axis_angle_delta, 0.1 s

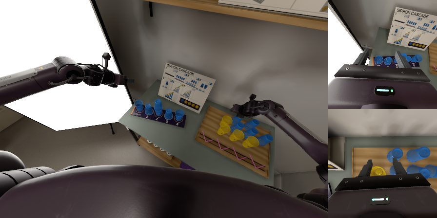R 589 -464 913, 47 -20 -86, -36 -93 2, 60. L 598 267 1145, 71 -23 -67, -30 -95 1, 77. Base. Camera 127 6 1562, 56 5 -83, 9 -100 0

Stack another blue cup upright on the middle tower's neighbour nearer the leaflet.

right position: -0.3 -4.5 -1.3; rotation: -0.07 -0.28 -0.96 9.9
left position: 0.0 0.0 0.0; rotation: -0.98 0.01 0.20 0.1
base: 0.0 0.0 0.0
